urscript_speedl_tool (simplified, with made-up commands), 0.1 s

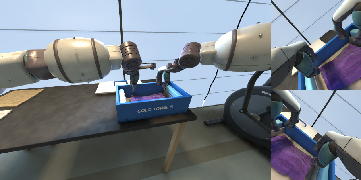R 176 261 552, -2 99 14, -34 -14 93, 29, tips 21 34 153, 30 83 155, 6 83 155. L -10 260 520, -3 99 13, 2 13 -99, 29, tips 21 -33 153, 30 -83 154, 5 -83 155. Base. Head -11 29. Camera 404, 0 48 88, 100 0 0

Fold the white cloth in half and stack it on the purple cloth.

right: speedl(in_tool([0.001, -0.003, -0.005, 0.05, 0.06, -0.01]), a=5)
right: rq_move(191)
right: set_thumb([0.000, 0.000, 0.000])
right: set_index([0.000, 0.000, 0.000])
right: set_middle([0.000, 0.000, 0.000])
left: speedl(in_tool([0.000, 0.007, -0.005, -0.04, 0.06, -0.03]), a=5)
left: rq_move(191)
left: set_thumb([0.000, 0.000, 0.000])
left: set_index([0.000, 0.000, 0.000])
left: set_middle([0.000, 0.000, 0.000])
set_base([0.000, 0.000, 0.00])
set_head([0.00, 0.00])
